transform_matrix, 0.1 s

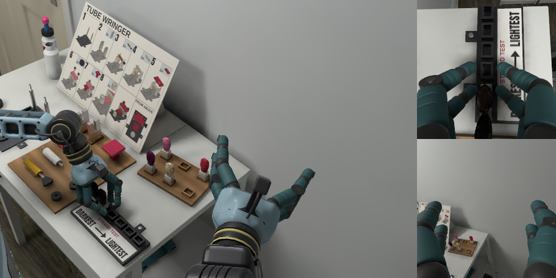R 471 -168 491, 78 62 -7, 61 -78 -13, 112, tips 19 -66 131, 19 66 131, -19 66 131, -19 -66 131. L 369 212 51, 16 -51 -84, -97 -22 -5, 25, tips 19 21 131, 19 -21 131, -19 -21 131, -19 21 131. Base. Camera 123 -477 980, 45 56 -69, 83 -56 8
right matrix: 0.140 0.610 0.780 0.471 -0.060 -0.781 0.622 -0.168 0.988 -0.134 -0.072 0.491; gripper: 0.112; thumb: 0.019 -0.066 0.131; index: 0.019 0.066 0.131; middle: -0.019 0.066 0.131; ring: -0.019 -0.066 0.131
left matrix: 0.162 -0.973 0.165 0.369 -0.831 -0.225 -0.509 0.212 0.533 -0.054 -0.845 0.051; gripper: 0.025; thumb: 0.019 0.021 0.131; index: 0.019 -0.021 0.131; middle: -0.019 -0.021 0.131; ring: -0.019 0.021 0.131
base: 0.000 0.000 0.000

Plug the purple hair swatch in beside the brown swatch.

right matrix: 0.139 0.610 0.780 0.471 -0.060 -0.781 0.622 -0.168 0.989 -0.133 -0.072 0.491
left matrix: 0.162 -0.973 0.165 0.369 -0.831 -0.225 -0.509 0.211 0.533 -0.054 -0.845 0.067
